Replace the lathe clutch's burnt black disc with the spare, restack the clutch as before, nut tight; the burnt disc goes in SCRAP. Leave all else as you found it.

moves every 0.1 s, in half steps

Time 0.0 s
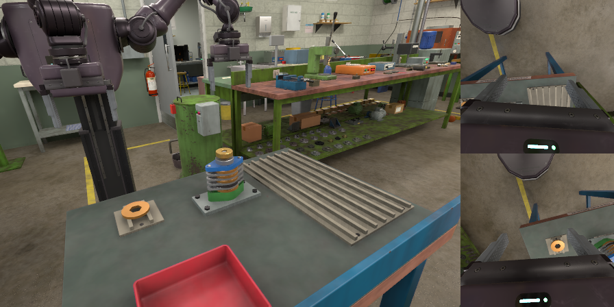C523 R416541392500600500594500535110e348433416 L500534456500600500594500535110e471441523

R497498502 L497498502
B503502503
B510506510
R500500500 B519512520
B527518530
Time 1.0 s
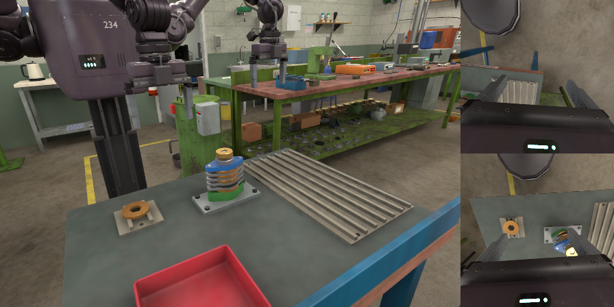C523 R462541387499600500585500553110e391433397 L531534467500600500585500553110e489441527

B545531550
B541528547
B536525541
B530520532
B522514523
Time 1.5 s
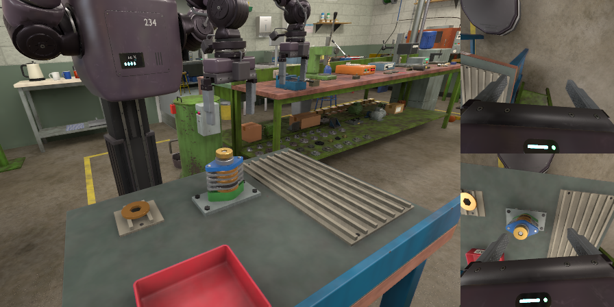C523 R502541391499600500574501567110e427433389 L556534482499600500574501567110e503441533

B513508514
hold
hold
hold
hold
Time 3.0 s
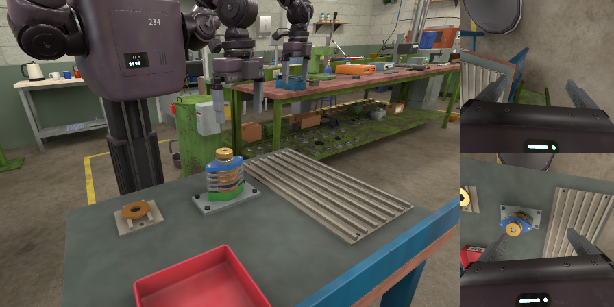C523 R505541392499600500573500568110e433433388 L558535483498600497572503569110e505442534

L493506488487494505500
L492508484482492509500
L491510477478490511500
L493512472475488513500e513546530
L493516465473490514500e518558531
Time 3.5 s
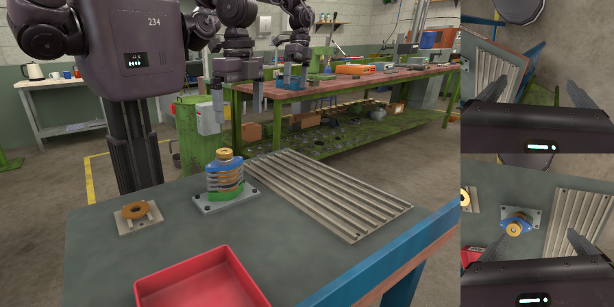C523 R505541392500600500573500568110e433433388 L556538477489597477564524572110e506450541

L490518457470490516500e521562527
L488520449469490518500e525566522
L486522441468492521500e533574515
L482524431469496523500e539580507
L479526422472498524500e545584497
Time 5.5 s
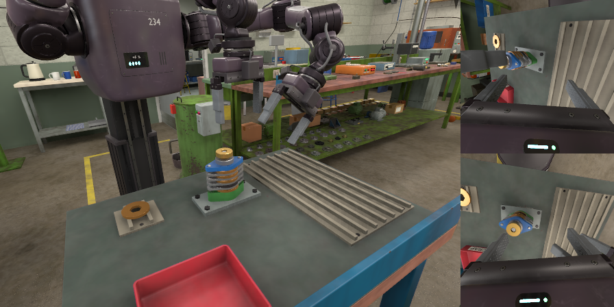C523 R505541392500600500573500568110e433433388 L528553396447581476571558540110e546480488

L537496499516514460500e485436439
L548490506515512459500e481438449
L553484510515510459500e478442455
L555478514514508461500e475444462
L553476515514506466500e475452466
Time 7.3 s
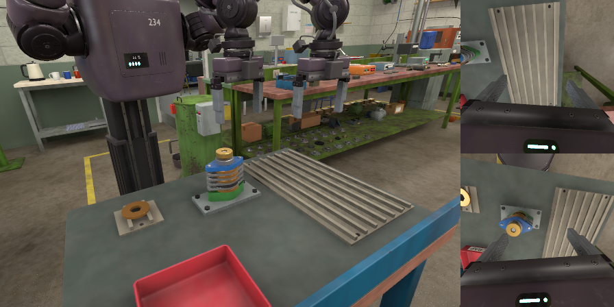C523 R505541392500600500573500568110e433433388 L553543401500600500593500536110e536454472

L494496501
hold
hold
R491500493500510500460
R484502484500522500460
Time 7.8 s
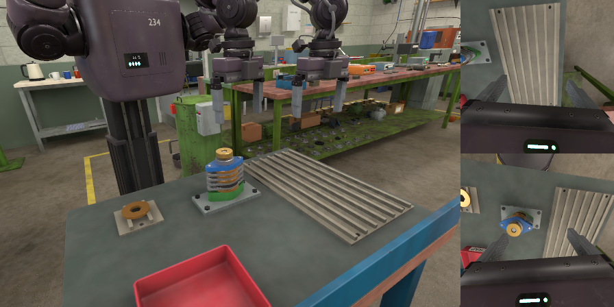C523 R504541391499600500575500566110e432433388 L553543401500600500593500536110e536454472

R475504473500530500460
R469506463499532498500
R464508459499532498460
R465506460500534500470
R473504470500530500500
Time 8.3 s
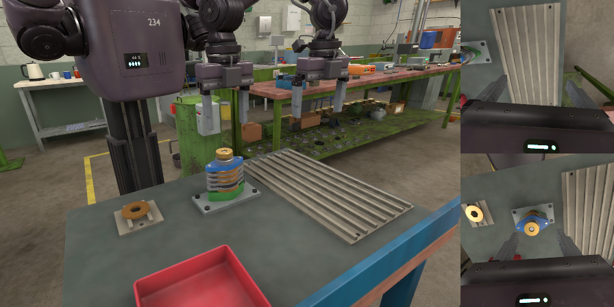C523 R497543382500600500591500540070e427433380 L552543401500600500593500536110e536454472

R482504481500532500500
R490502492500560500500e499522459
R497500499500590500500e501532451
R497500499500604500500
R496500500500606500500
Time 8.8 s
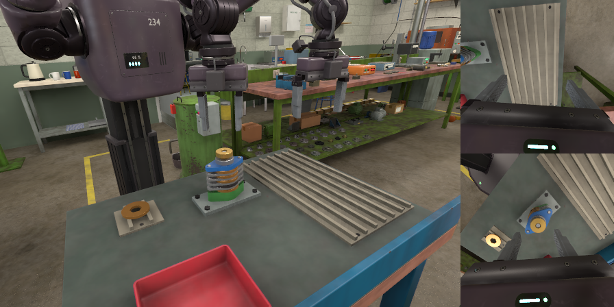C523 R495544379500600500597500475061e425438370 L553543401500600500593500536110e536454472

R497500499500606500500
R496500500500606500500
R496500500499606498500
R498500501499606498500e507524480
R497500499500606500500
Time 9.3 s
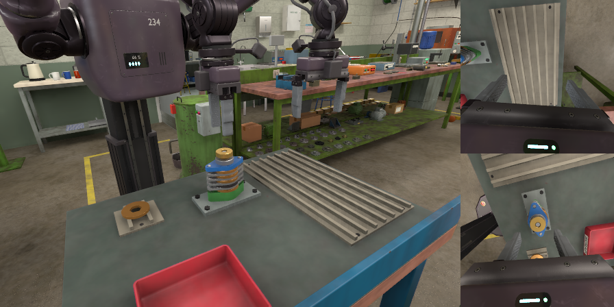C523 R494544379500600500539500408061e425445362 L552543401500600500593500536110e536454472

R496502500500606500500
R497502502500606500500
R498500501500606500500e506518490
R497500499502606499500
R496500500500606500500e504520488
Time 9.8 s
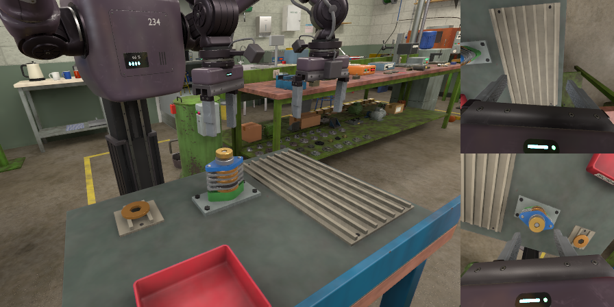C523 R495544379500600500434500425061e426451357 L553543401500600500593500536110e536454472

R497500502500606500500
R497500502500606500500e506516494
R497500499500606500500e504502502
R497500499500606500500e504500502
R497500502500606500500e504500502
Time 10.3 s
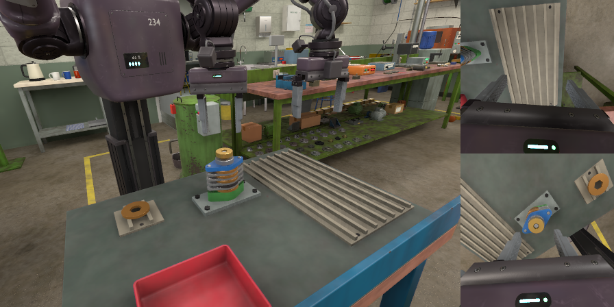C523 R495545379500600500400500506061e426454356 L553543401500600500593500536110e536454472

R497500502500606500500e504504500
R497500499500606500500e503502501
R497500499500606500500e503502501
R496500500500606500500e503502501
R497500502500608500500e504504500
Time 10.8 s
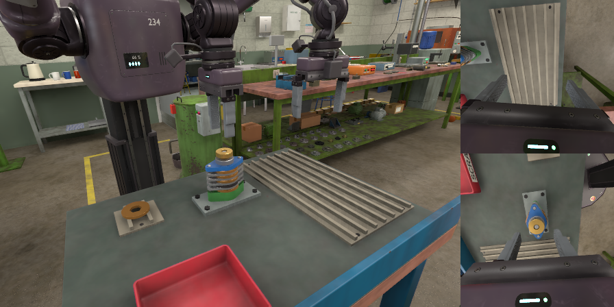C523 R495545379500600500462500592061e426454356 L553543401500600500593500536110e536454472

R498500501500608500500e505508497
R497500499500598500500e503502501
R497500499500560500500
R497498502499522498500
hold
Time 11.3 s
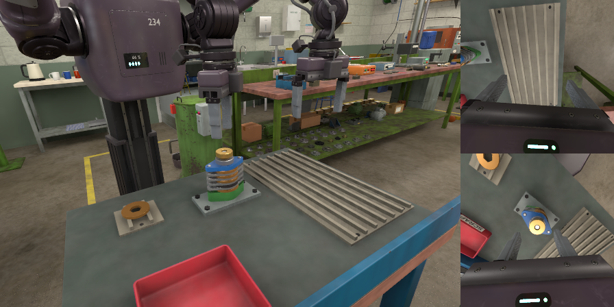C523 R495545379500600500529500596061e426454356 L553543401500600500593500536110e536454472

hold
hold
R497500499
R495500499
hold
hold
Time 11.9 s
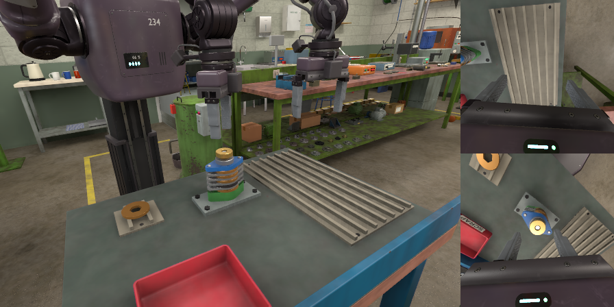C523 R494545379500600500529500596061e426454356 L553543401500600500593500536110e536454472

hold
R497512502500498500492
R498530501
R497546499e515520498
R497552499
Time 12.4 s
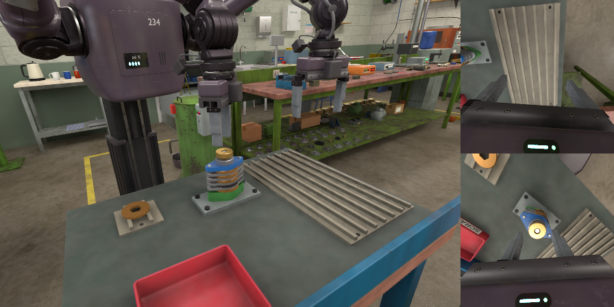C523 R494552379500600500529500596053e428457355 L553543401500600500593500536110e536454472

R498540501
R497526502
R497512502
hold
hold
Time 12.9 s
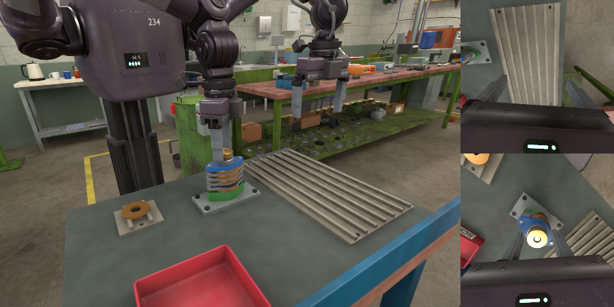C523 R494558379500600500529500596053e430460354 L552543401500600500593500536110e536454472

R497498499500500500460
R497498499500500500460
R497498499500500500460
hold
R496498500502500499460
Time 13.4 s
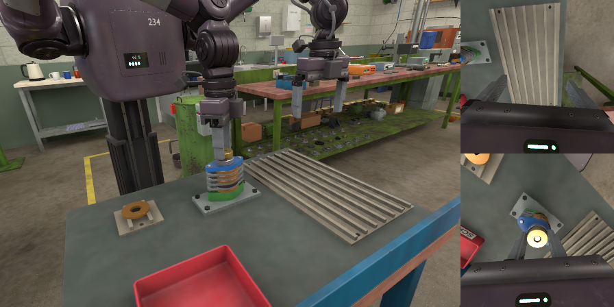C523 R495558379500600500528500596038e430460354 L553543401500600500593500536110e536454472

R496498500500500500462
R496498500500498500500
R496498500500486500500
R496498500500468500500
R496498500500448500500
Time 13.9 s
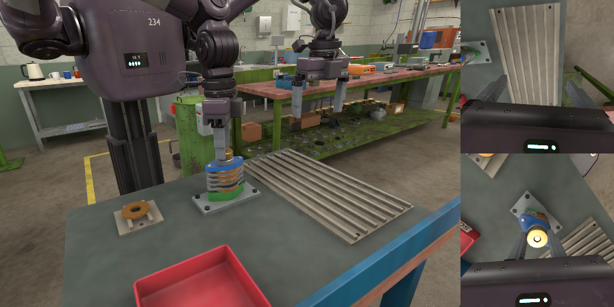C523 R494558379500600500512500599037e429460355 L553543401500600500593500536110e536454472

R496498500500430500500e504482514
R497498502500412500500
R497498502500398500500e505474520
R497498502500392500500
R496498505500390500500e507474524
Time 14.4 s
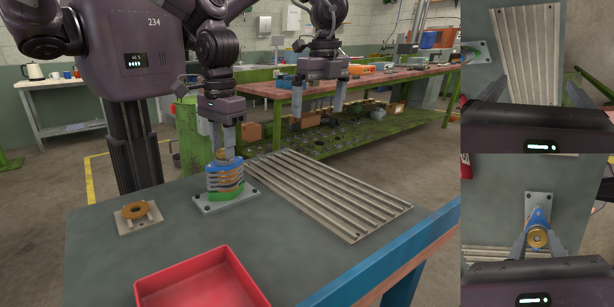C523 R495558379500600500429500571037e430453359 L553543400500600500593500536110e536454472

R496498505500390500500
R494498506500390500500e507474528
R494498506500390500500e509474530
R492498507500390500500e508484521
R492498507500390500500e505492513
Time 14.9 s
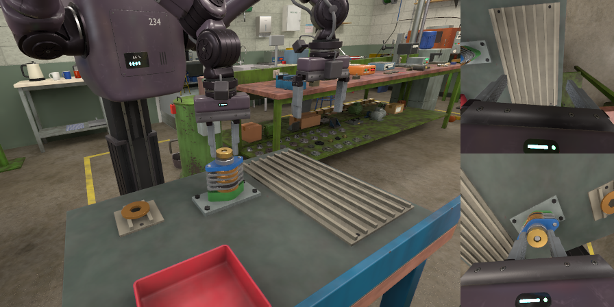C523 R495558378500600500403500475037e431446366 L553543401500600500593500536110e536453472

R490498506500388500500e505500504
R490498506500390500500e503506498
R490498506501390502500e504502502
R487498505501390502500e505504501
R487498505499390503500e505506497
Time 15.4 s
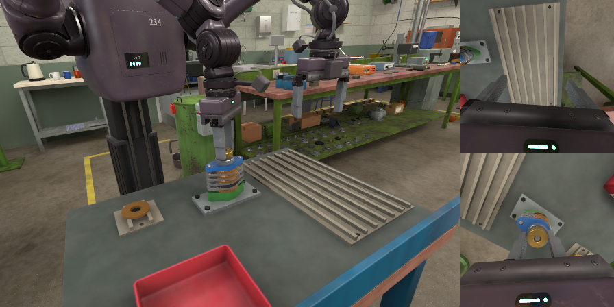C523 R496558379501600500474500403037e431445366 L553543401500600500593500536110e536453472

R486498504499390503500e506506499
R486498504499390503500e507504503
R487498501499390503500e508504505
R487498501499390503500e508504505
R486498499497392502500e508504505
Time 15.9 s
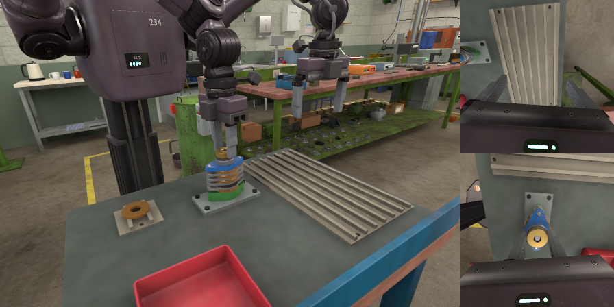C523 R496558380501600501571500430037e430445366 L553543401500600500593500536110e536454472

R487498498497392502500e508502505 L496498500
R487498498498390501500e508502505
R489498497498390501500e507502503
R489498497498394501500e507494512
R491498496498402501510
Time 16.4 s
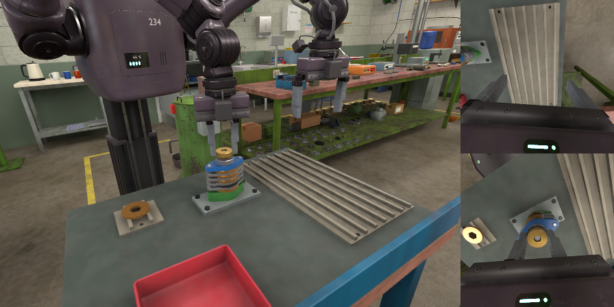C523 R495558380500600501597500525037e431444367 L553543401500600500593500536110e536454472

R492498498498438501508
R493500497498476501500
hold
hold
R496498500
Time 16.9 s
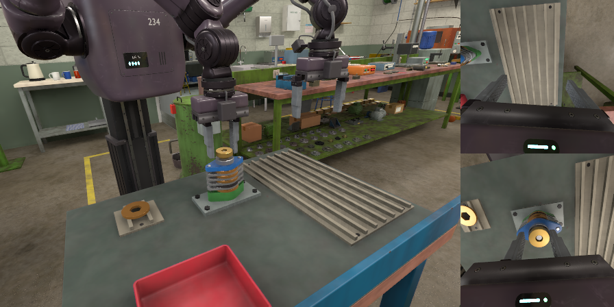C523 R494558379500600500590500543046e431443370 L552543400500600500593500536110e536454472

hold
R498498501
hold
hold
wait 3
R497498502
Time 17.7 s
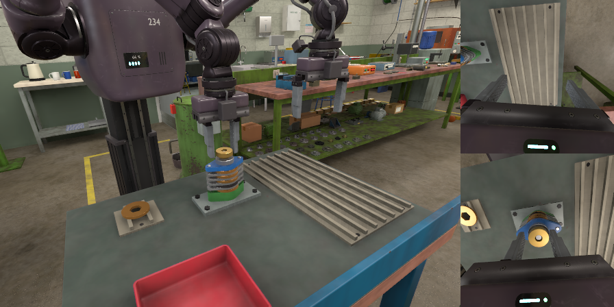C523 R494558379499600500590500543045e431443370 L553543401500600500593500536110e536454472

hold
hold
hold
R497498499499544498500
R497498499499586498500
R496500500502600499500
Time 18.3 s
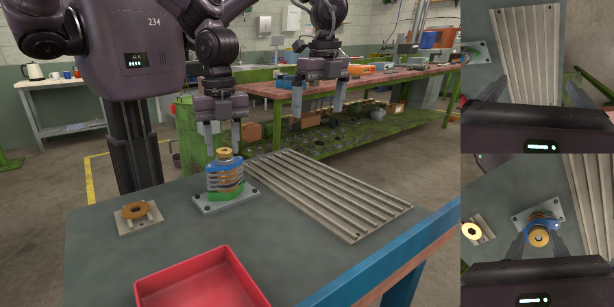C523 R494558379500600500599500512045e431445367 L553543401500600500593500536110e536454472

R496500500502602499500
R497498499500602500500
R497498499500600500500
R497498502500600500500
R497500502500602500500e502524485
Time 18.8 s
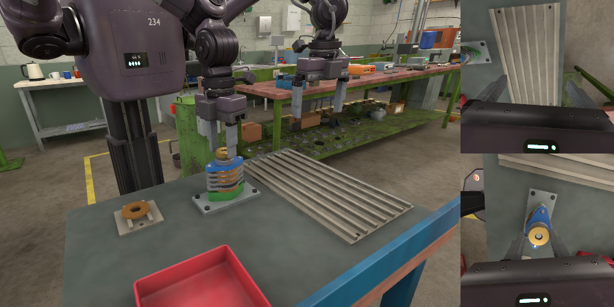C523 R494558379500600500566500425045e430452359 L553543401500600500593500536110e536454472

R498500501500602500500
R497498499500602500500
R496498500500602500500
R497500499500600500500
R497500499500600500500
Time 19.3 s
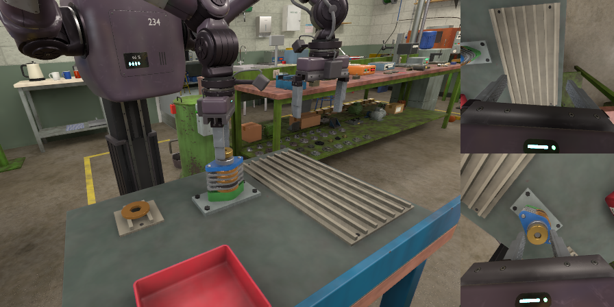C523 R494558379500600500475500403045e429459355 L553543401500600500593500536110e536454472

R497498502500602500500e504522491
R497498502500602500500
R498498501500602500500e502512496
R497500499500602500500e503504501
R498498501500600500500e504508500
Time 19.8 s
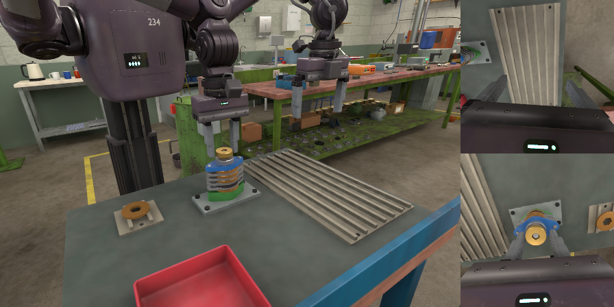C523 R494558379500600500406500467045e429463353 L553543401500600500593500536110e536454472

R497498502500600500500e504502502
R496500500500602500500
R496498500500602500500e504500502
R497498499500602500500e504498502
R497498499500600500500e505496504
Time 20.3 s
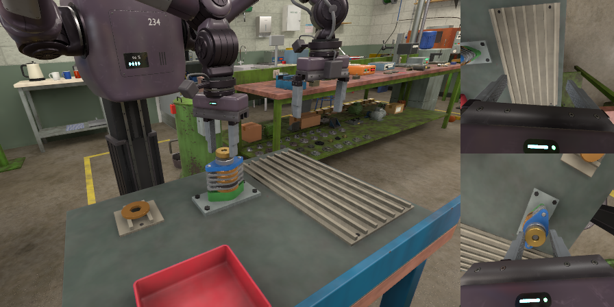C523 R494558379500600500414500551045e429464352 L553543401500600500593500536110e536454472

R496500500500600500500e503502501
R497500502500602500500e504502502
R498500501500602500500e503504501
R498498501500598500500e502506499
R497498499500588500460e501498502
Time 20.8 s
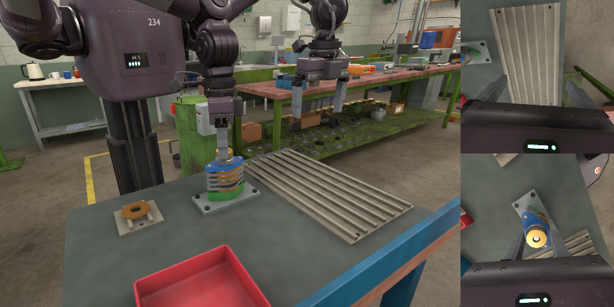C523 R494558379500600500502500600045e429464352 L553543401500600500593500536110e536454472

R496498500500554500460
R497498502500522500460
R496500500500508500500
R497498499500496500500
R498498501500456500490
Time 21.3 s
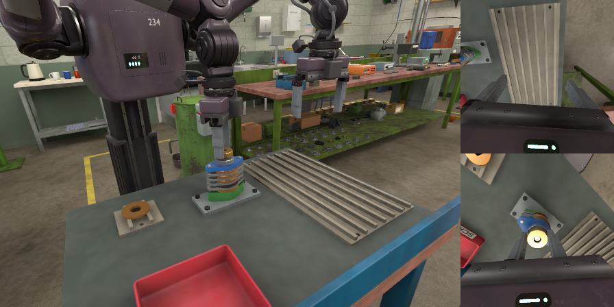C523 R494558379499600500527500596037e429464353 L553543401500600500593500536110e536454472

R498498501502412499490e503478512
R498498501502392499490
R498498504499390498500
R498498504500390500500e504472519
R497498507500390500500
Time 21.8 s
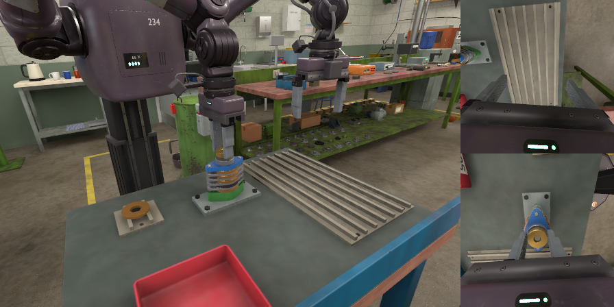C523 R494558379500600500445500584037e429456356 L553543400500600500593500536110e536454472

R495498508500390500500
R495498508500390500500e505472525
R493498509500390500500e505470527
R492498510500390500500e506474526
R492498510500390500500e506476526
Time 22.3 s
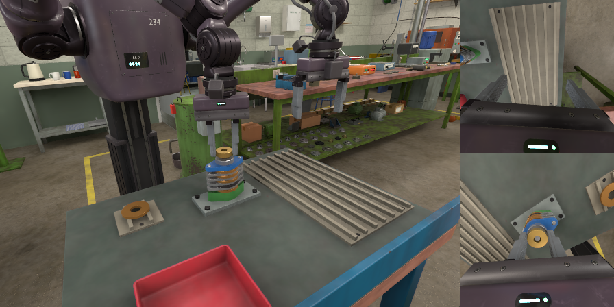C523 R495558378500600499401500485037e430448363 L553543400500600500593500536110e536454472

R490498511501388502500e506478526
R489498509501390502500e504490514
R486498508501390502500e503502501
R486498508502390503500e504502502
R485498506500390504500e507502503
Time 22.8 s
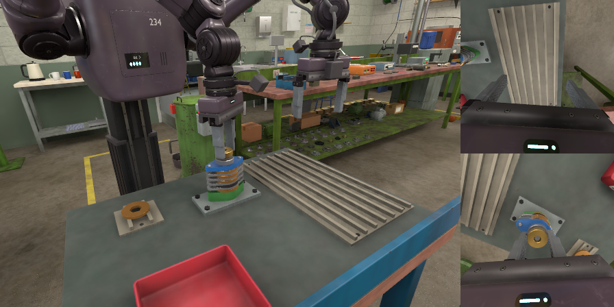C523 R496558379501600500464500407037e430445367 L553543401500600500593500536110e536454473

R484498505500390504500e506506499
R484498505499390503500e507502503
R485498502499390503500e508502505
R485498502498390504500e508506502
R486498499498390504500e508506502
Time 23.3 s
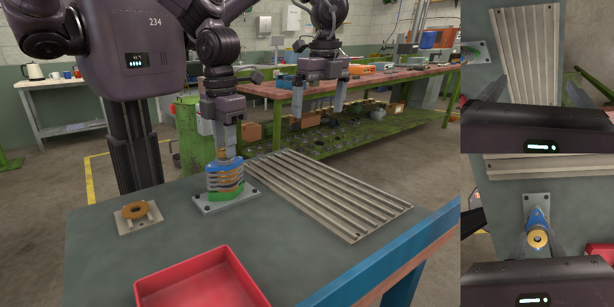C523 R496557380501600501563500423037e430445366 L553543401500600500593500536110e536453472

R486498499499392503500e507504503
R487498498498392501500e507502503
R487498498498392501500e507498508
R489498497498392501500
R491498496497402499510
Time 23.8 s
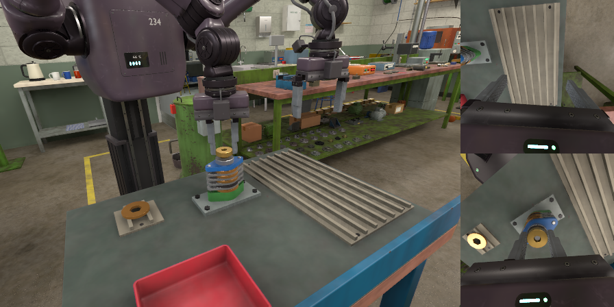C523 R495557380500600501599500515037e431443368 L553543401500600500593500536110e536453472

R491498496497438499508
R492498498498476501500
hold
hold
hold
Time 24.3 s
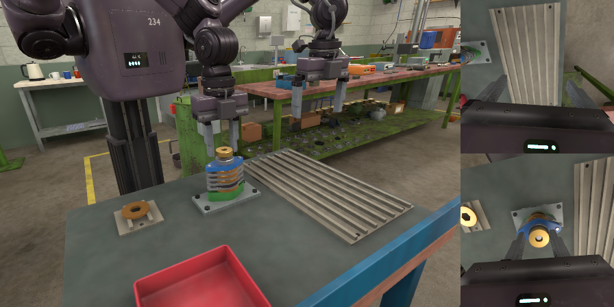C523 R494557379500600501590500543045e431441371 L552543400500600500593500536110e536454472

hold
hold
hold
R497500499
hold
hold
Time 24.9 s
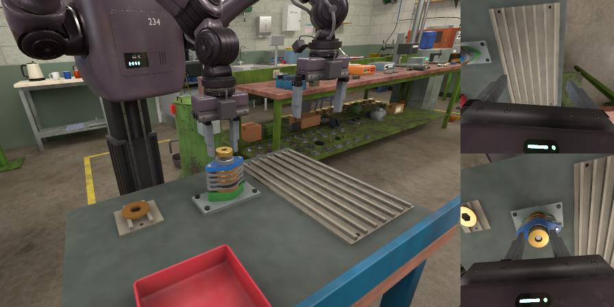C523 R494557379500600500591500542045e431442371 L553543401500600500593500536110e536454472

R497498499500546500500
R497498499500592500500
R496498500500608500500
R496500500500610500500
R497500499500610500500
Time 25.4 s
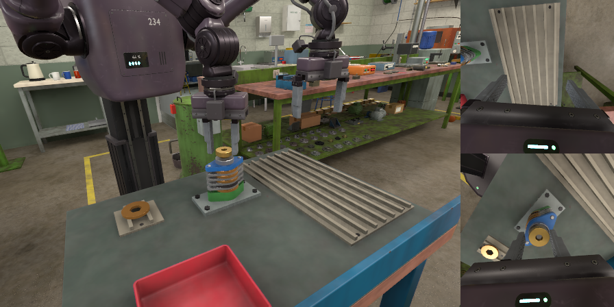C523 R494557379500600501595500468045e430447364 L553543401500600500593500536110e536454472

R497498499500608500500
R497498502500608500500
R497500502500610500500e501526483
R497500502500610500500
R497498499500610500500
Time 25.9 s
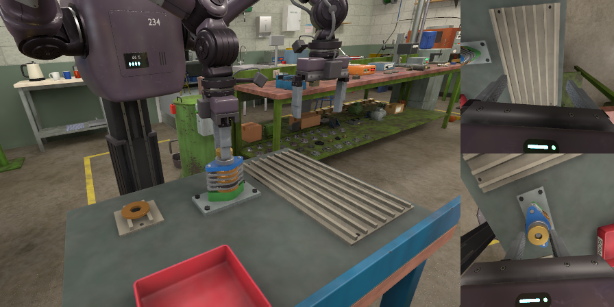C523 R494557379500600501519501402045e429454358 L553543401500600500593500536110e536454472

R497498499500608500500
R497498499498608501500
R496500500498608501500
R497500502500610500500e503524489
R497498502500610500500
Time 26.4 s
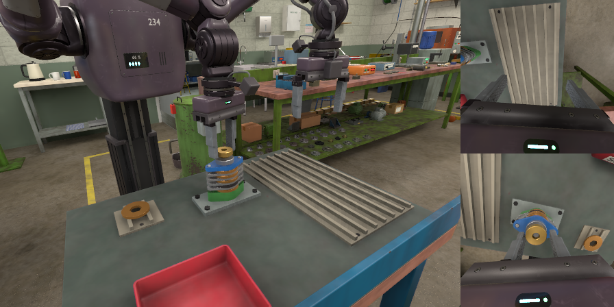C523 R494557379500600500425500434045e429462353 L553543401500600500593500536110e536454472

R497498499500610500500e503508498
R497500499500608500500
R497498502499608498500e504500502
R497498502500610500500e505500504
R497498499500610500500e503496505
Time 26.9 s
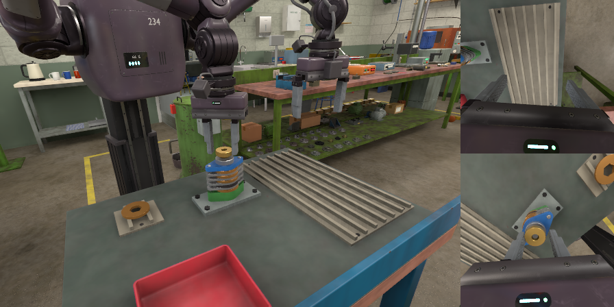C523 R494557379500600500402500522045e429464352 L553543401500600500593500536110e536454472

R497500499500610500500e503504501
R496498500500610500500e504500502
R496498500500610500500e502504499
R498498501500608500500e504500502
R498500501500604500500e503504501
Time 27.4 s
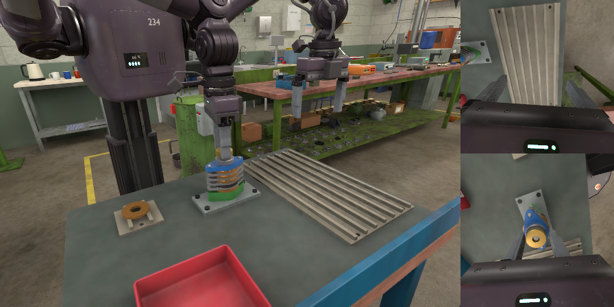C523 R494557379500600500480500598045e429463353 L553543401500600500593500536110e536454472

R497498499500594500460
R496498500500560500460
R496500500500524500460
R497500502500508500500
R497498502500496500490
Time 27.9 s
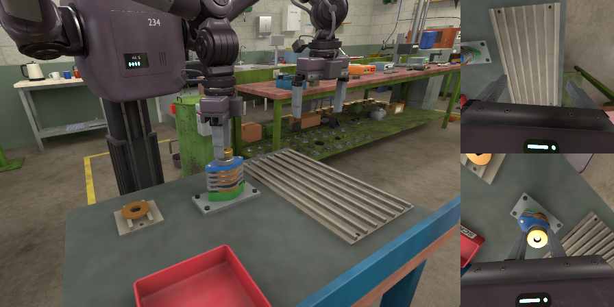C523 R494557379500600500528500596037e429466352 L553543401500600500593500536110e536454472

R497498502500456500490e501486506
R497498502500412500490
R497498502500392500500
R498498504500390500500e502474515
R498498504500390500500
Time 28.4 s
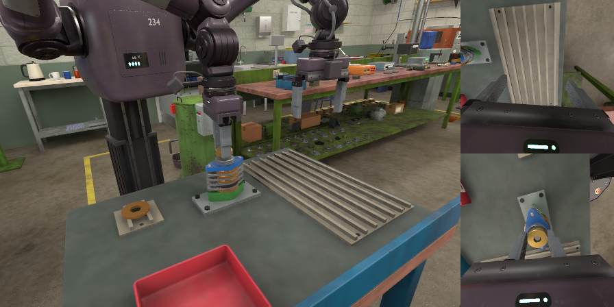C523 R494557379500600500464500593037e429460354 L553543400500600500593500536110e536454472

R497498507500388500500e504472519
R495498508500388500500
R495498508500388500500e505474520
R493498509500388500500e504472523
R492498510500388500500e505474525
